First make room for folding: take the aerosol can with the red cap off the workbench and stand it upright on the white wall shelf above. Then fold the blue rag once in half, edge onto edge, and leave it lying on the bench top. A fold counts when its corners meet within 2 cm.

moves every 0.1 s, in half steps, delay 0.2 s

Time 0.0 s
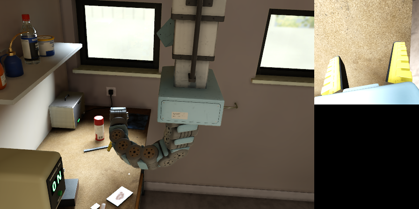C525 R455745598500600500600500496092e463688543

hold
R499500504502498502500
R494500513507496505500
R486498525516494511500
R476496541525490518500
R470496552536486520500e513552482
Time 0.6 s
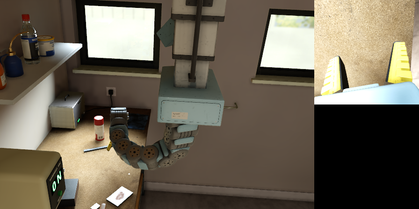C525 R453745601495600506600505498092e464688542

R466496561542482523500e521574478
R461492568551478526500e526562475
R462494565550480522500e530560475
R464494561550482520500
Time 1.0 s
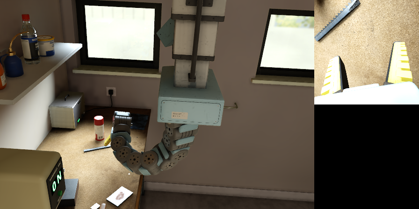C525 R446744614477592532597519515092e468699539

R466492561552482520500
R467494558554482517500
R469492556555482515500
R470492552555482511500
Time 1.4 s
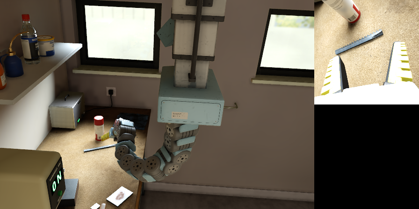C525 R438743628460571558591522536092e473710535

R475492545554482509500
R480490536552482507500
R486492527546484506500
R493494517535488504500
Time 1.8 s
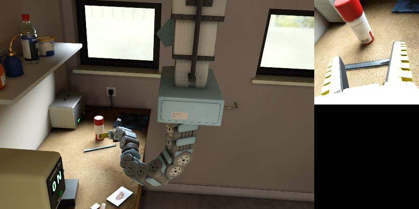C525 R432741638447542573583509555092e482723536

R496496511523492502500
R497498505513494502500
hold
hold
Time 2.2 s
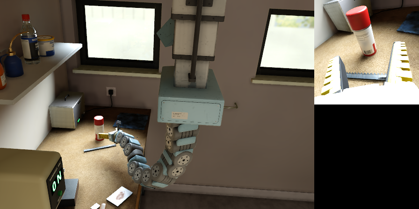C525 R431740641441527576579500561092e490732539

hold
hold
R495502505
R486504513
R476506526
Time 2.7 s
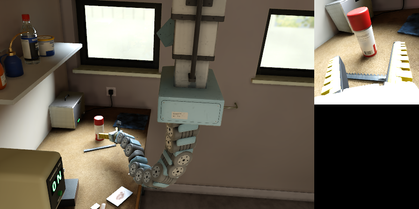C525 R431740641441527576579500562092e490732540

R468506538
R459506547
R454506552
R456504554
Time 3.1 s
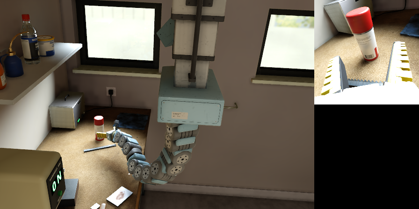C525 R425741648441527576579500562092e486730548

R462502551
R465500543
R470500538
R477502530
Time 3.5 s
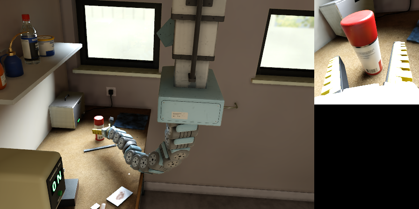C525 R415742659441527576579500561092e482725562

R484500523
R488500514
R493500509
R496502503
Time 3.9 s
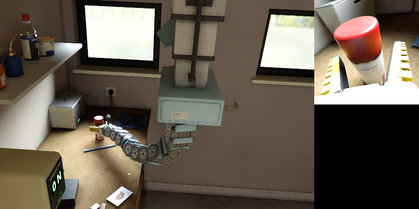C525 R410742665441527576579500562092e481721569

hold
hold
hold
R500500500500500500460
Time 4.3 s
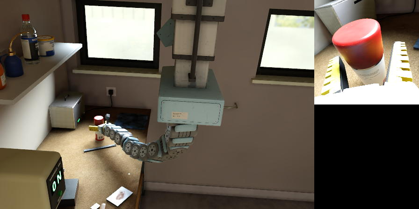C525 R410742666441527576579500562092e481720570

R500500500500500500460
R500502500500500500460
R500500500500500500460
R500500500500500500460
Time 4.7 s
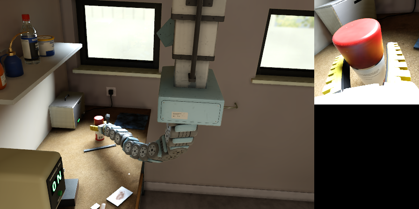C525 R410742666441527576579500562062e481720570

R500500500500500500490
R500498500500500500490
R500486500500500500490
R500468500
R500438500500498500500
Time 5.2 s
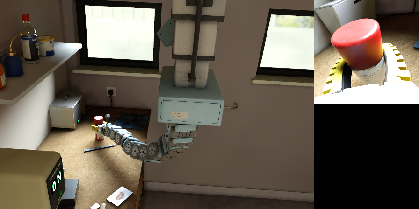C525 R410742666441527576579500562059e480720570

R500412500500496500500
R500390498500492500500
R502376498502490500500
R503372495502486500500
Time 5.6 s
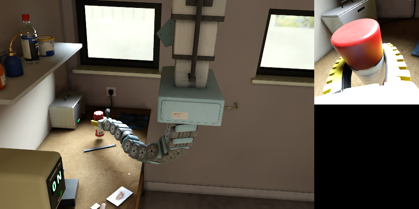C525 R410727666439528574577500564059e478714569

R503372493500484502500
R503370491500482502500
R504370489500480500500
R506370487500478500500
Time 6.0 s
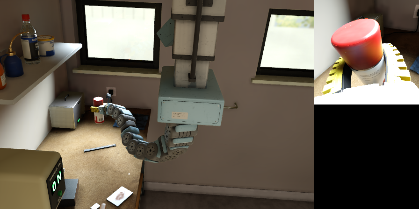C525 R411700664431527567570500571059e477702573

R508370486500476502500
R508374485500476500500
R509372482500476500500
R510372478500476500500
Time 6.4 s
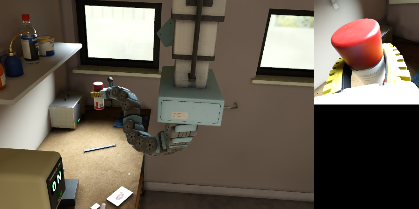C525 R413672660421527555558500582059e479686582

R514372475500478500500
R514372475500480502500
R515372471500480502500
R517376471500482500500
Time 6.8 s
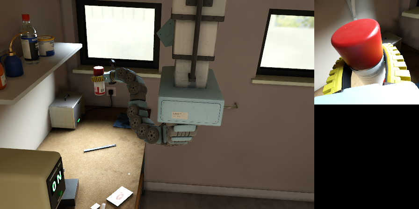C525 R415645655414527542544500590059e485666592

R517376469500486500500
R519378466500488502500
R521382466500492502500
R522386464500496500500
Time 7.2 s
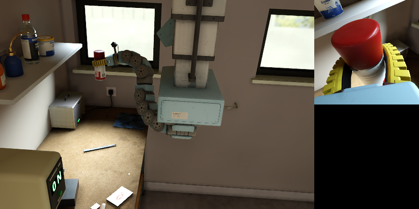C525 R419618649409527532534500594059e495645601

R522384462
R520394464
R519408468500502502500
R514432477500504502500
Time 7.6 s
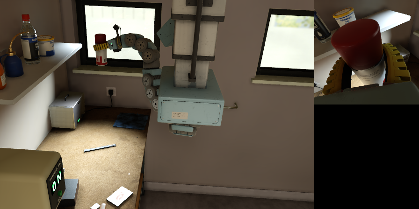C525 R424593640409527530531500595059e505623604

R508456486
R503478493
R502492498500500500500
R500498500
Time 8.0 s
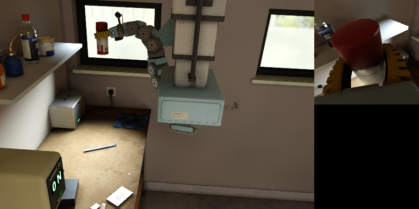C525 R426580636409527532533500594059e509613605

hold
hold
B504500502
B513500506
B524500511
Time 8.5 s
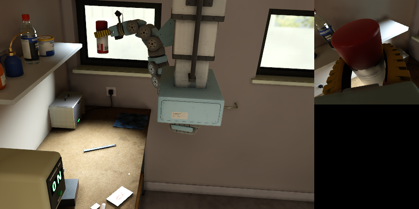C525 R426580636409527531533500594059e508613605

B534500516
B543499521
B551498525
B558497527
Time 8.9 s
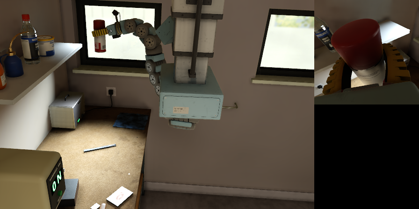C525 R419580645408527527528500596059e503613618

B562496529
B564495530
B565493531
B563491531
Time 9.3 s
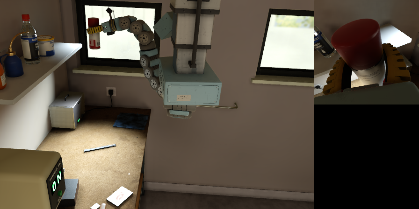C525 R407580661406527519520500598059e493613641

B560490529
B555490527
B549490524
B541490520
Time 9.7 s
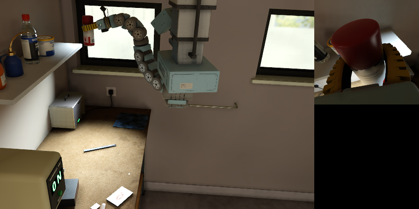C525 R396580676404527510511500599059e484613664

B532492516
B522494511
B512496506
hold
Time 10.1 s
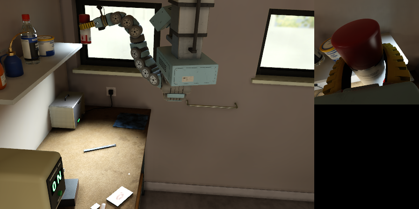C525 R390580684404527505505500600059e478613677

hold
hold
hold
hold
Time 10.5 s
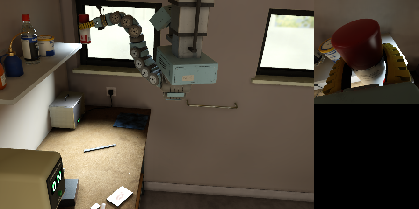C525 R390580684404527505505500600059e478613677

R490498502
R476498502
R458498503
R442500504e464488494
R426504507
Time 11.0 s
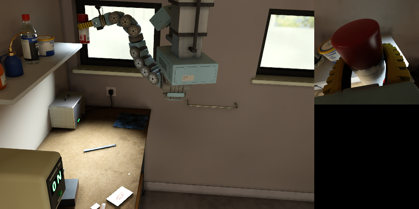C525 R386580685404527505505500600059e476611677

R416506504
R417512504
R422514505e436506482
R434520505e428522482
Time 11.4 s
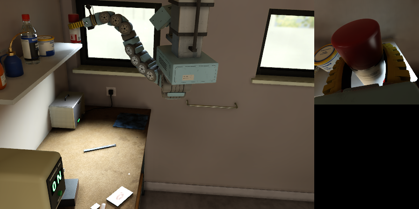C525 R370581686404527504504500600059e467606675

R440530502e434532481
R462532502
R480530501
R492520501e483528495
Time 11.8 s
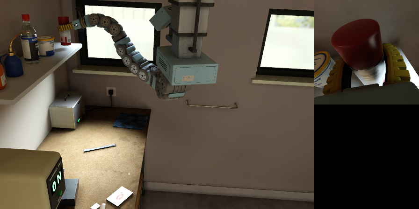C525 R356586687404527504505500600059e454612672

R496510499
hold
hold
R500504500500500500528
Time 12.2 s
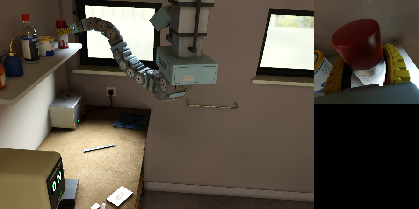C525 R354590687404527505505500600059e452616671

hold
hold
hold
R504500499
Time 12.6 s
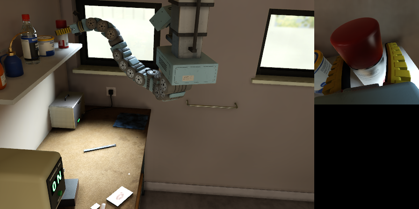C525 R354590687404526505505500600083e452616671

R512500500
R524500500
R540498497
R558494496
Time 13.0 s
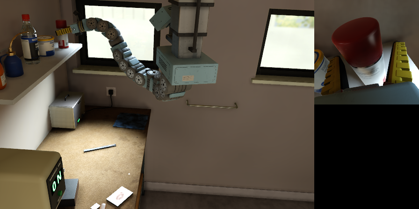C525 R356590687404526505505500600092e453618671

R578492495
R586492493
R584496496
R572494496
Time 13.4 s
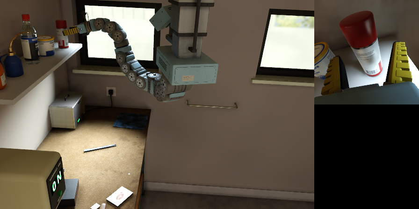C525 R368589686404526506506500600092e458622673

R550494496500498498500
R528498497
R512498498
hold
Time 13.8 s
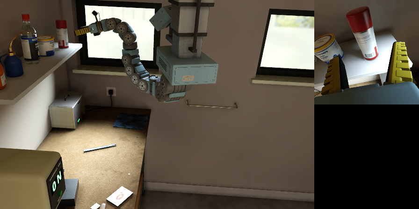C525 R385588686404526505506500600092e467625676

hold
hold
R507512503504500497460
R514528508508500497460
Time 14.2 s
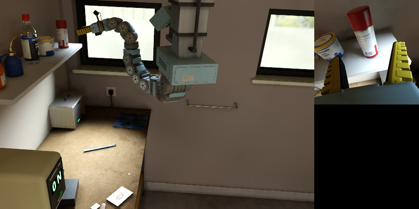C525 R385588686404527505505500600092e467624676

R525550516513502494460
R535572525516502489460
R544590531520504486471
R551600536522504488500
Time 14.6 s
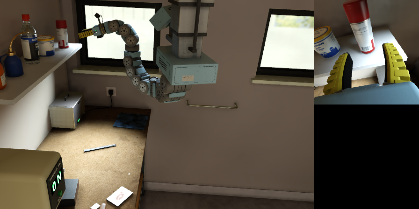C525 R390597688405530508506492600045e468633676

R553606538522504486500
R554606544522506486500
R554602544522506488500
R554604546520508486500
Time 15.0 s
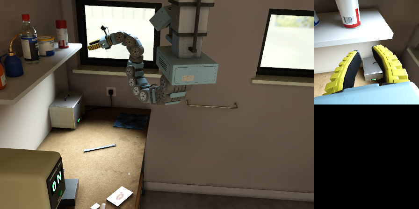C525 R401619696408536517508476597027e475652676

R556602545520508486500
R557604547518508487500
R557602547516508489500
R557600547516510489500
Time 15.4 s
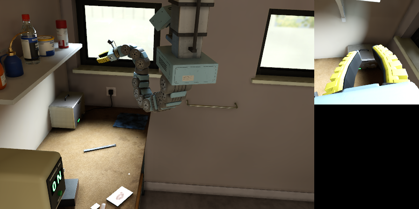C525 R414641706413540528511460591027e486671676

R559598549516510487500
R559600547516510485500
R559600549513512484500
R559600547511512484500
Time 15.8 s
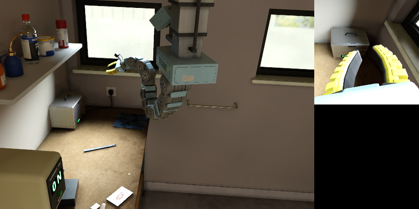C525 R426663717419543539513448584027e499688673

R561596548509512482500
R563598546509512480500
R561596546507512481500
R560598545503512479500
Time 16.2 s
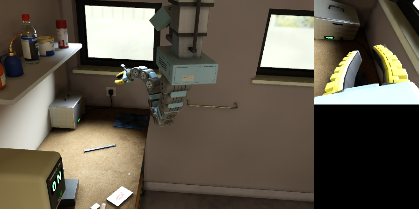C525 R440685727429549549512439578027e512700670

R563596546500512478500
R565592546500514476500
R566594543493516473500
R566598543487516472500
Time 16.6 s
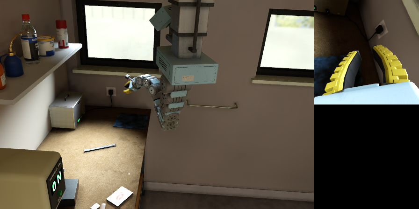C525 R454707738442559556508436576027e521706668

R566594542482516468500
R567594537474516466500
R565584534466516467500
R562574528460516470500
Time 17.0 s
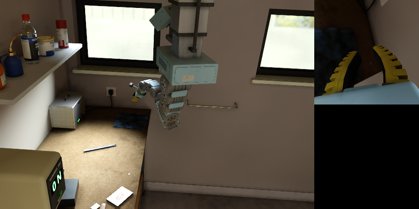C525 R468729747463576554504443582027e522706673

R547558516461514474500
R532538509466512479500
R525532504466512481500
R521524503469510485500
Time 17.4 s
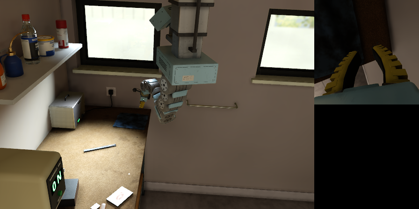C525 R481744753485593533503467594027e514699683

R512516500474506488500
R512512500476506490500
R510510500478506492500
R508508501483506493500
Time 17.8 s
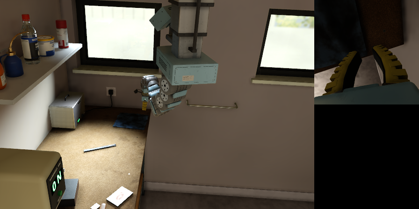C525 R485749753495599514507486599027e506691690

R506504497487504496500
hold
R504502497498500498500
hold
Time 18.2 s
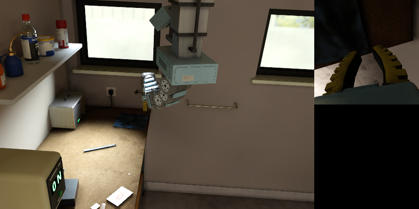C525 R487751753499600500510500599027e498681697

hold
hold
R502506502
R504514501
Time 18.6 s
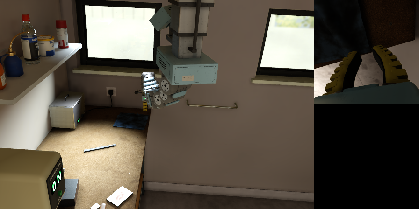C525 R488751753500600500510500599027e498680697

R509528503
R509538503
R509544503
R506544501
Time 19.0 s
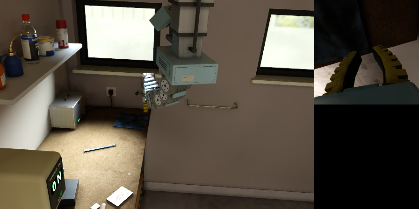C525 R489756754500600500510500599027e498682698

R505536503
R504528499
R500516502
R500510500
